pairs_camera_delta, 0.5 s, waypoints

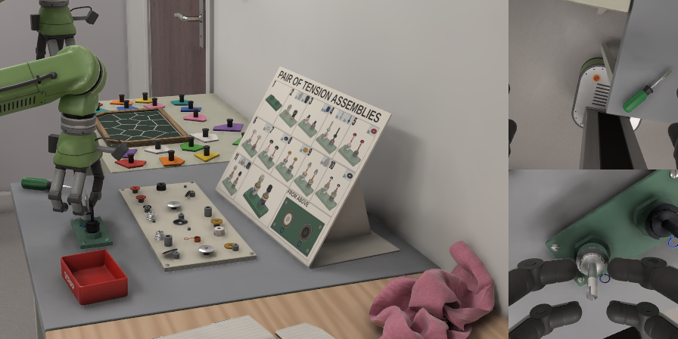R -316 72 1481, -8 94 34, -19 32 -93, 20, tips 19 -18 131, 18 18 131, -18 18 131, -18 -17 131. L -407 -189 1721, -2 95 32, 48 29 -83, 126, tips 18 74 147, 18 -74 147, -18 -74 147, -18 74 147. Base. Camera 587, 2 -95 -32

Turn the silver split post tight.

R: position x=-1 y=+1 z=-4 rotation rx=+0.2 ry=-10.8 rz=-3.6 thumb thumb_x=+0 thumb_y=+0 thumb_z=+0 index index_x=+0 index_y=+0 index_z=+0 middle middle_x=+0 middle_y=+0 middle_z=+0 ring ring_x=+0 ring_y=+0 ring_z=+0 | L: position x=+0 y=+0 z=+0 | base forward=+0 left=+0 turn_left=+0.0
